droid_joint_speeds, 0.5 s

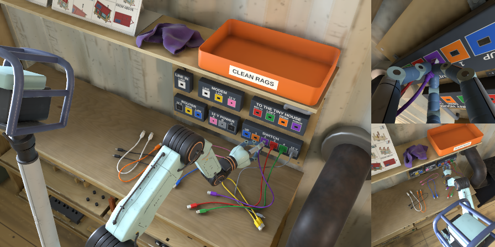R joints 9 49 101 15 -67 -28, 703 -172 140, 93 -38 -1, 16 37 92, 5, tips 0 -11 146, 5 3 144, -12 8 147. Torso joints 283. Base. Camera -358 -457 1298, 61 37 -70, 52 -86 0

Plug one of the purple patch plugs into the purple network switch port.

[0.00, 0.01, -0.03, 0.00, 0.02, -0.01, 1.00, 0.000, 0.007, -0.005, -0.005, -0.003, -0.005, 0.005, -0.006, -0.005, 0.000, 0.000, 0.000, 0.000]
